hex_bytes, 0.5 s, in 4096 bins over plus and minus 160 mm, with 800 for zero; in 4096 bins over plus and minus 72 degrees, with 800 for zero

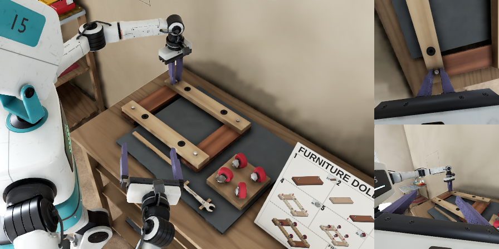R -100 821 674, -15 7 99, 95 29 13, 128. L -39 1018 1224, 0 100 0, -78 0 -63, 22. Base. Camera 1076, 1 73 69, 100 -1 0

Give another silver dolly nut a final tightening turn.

800800800800800800000800800800800800800EFA800800800
